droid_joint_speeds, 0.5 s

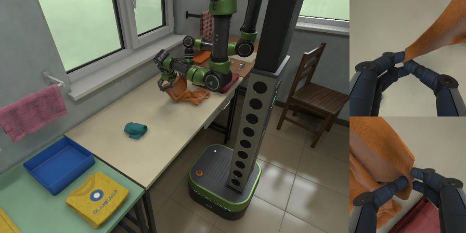R joints -16 -5 102 25 -100 52, 445 -84 287, 37 -1 -93, 75 -59 30, 3, tips 0 -8 142, 12 12 145, -12 12 145. L joints -6 -10 108 27 -101 46, 436 141 299, 41 -1 -91, -68 -67 -30, 0, tips 0 3 141, 12 -8 145, -12 -2 143. Torso joints 766. Base. Camera -282 1031 979, 46 -64 -62, -82 -57 -3

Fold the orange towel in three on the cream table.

[0.00, 0.00, 0.00, 0.00, -0.01, 0.00, 1.00, 0.000, 0.000, 0.000, 0.000, 0.000, 0.000, 0.000, 0.000, 0.000, -0.01, 0.00, 0.00, 0.00, 0.00, 0.01, 1.00, 0.000, 0.000, 0.000, 0.000, 0.000, 0.000, 0.000, 0.000, 0.000, 0.091, 0.000, 0.000, 0.000]
